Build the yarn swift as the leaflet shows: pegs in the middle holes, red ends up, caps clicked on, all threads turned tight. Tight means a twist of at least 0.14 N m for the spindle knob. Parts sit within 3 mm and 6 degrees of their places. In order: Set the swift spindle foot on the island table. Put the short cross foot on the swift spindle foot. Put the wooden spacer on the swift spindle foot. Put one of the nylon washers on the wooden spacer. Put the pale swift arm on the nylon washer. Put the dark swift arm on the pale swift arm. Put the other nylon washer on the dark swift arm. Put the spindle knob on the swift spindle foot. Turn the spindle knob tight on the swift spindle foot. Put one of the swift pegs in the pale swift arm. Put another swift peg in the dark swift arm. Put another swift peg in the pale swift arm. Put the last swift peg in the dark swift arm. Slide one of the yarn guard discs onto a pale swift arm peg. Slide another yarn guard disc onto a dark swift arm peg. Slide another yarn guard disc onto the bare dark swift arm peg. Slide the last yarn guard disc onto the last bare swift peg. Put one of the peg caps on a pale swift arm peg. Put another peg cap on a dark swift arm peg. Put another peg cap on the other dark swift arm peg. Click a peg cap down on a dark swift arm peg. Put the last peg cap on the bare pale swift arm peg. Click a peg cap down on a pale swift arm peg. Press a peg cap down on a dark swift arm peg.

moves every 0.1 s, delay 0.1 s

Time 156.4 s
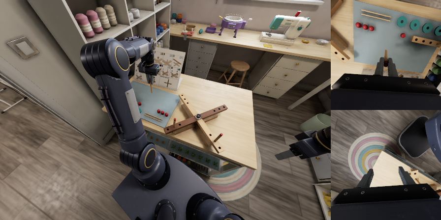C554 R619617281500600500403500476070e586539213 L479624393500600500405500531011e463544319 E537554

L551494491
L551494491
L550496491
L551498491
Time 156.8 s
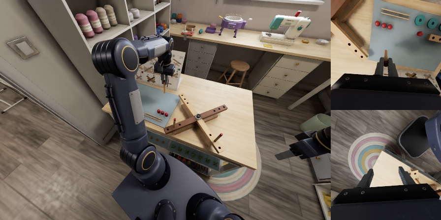C554 R619617281500600500403500476070e586539213 L501622390500600500405500531011e469544320 E537554

L552501492e520506511
L551502492
L545502492
L540502492
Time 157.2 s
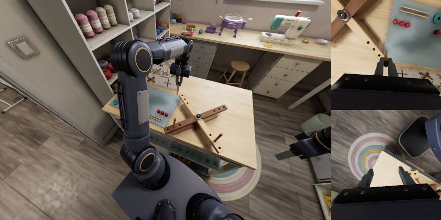C554 R619617281500600500403500476070e586539213 L521622388500600500405500531011e477546325 E537554

L528502494
L520501496
L509500498
hold
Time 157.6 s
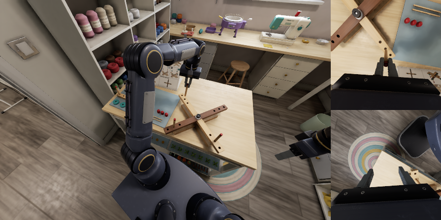C554 R619617281500600500403500476070e585539213 L535623385500600500405500531011e485548327 E537554

hold
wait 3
L498499500
hold
hold
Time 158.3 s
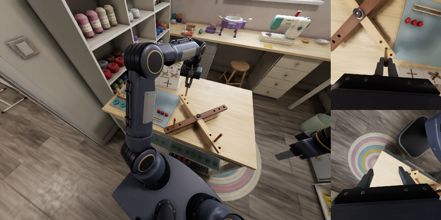C554 R619617281500600500403500476070e585539213 L535623385500600500405500531011e485548327 E537554

hold
L499510499
L499519499
L498519499
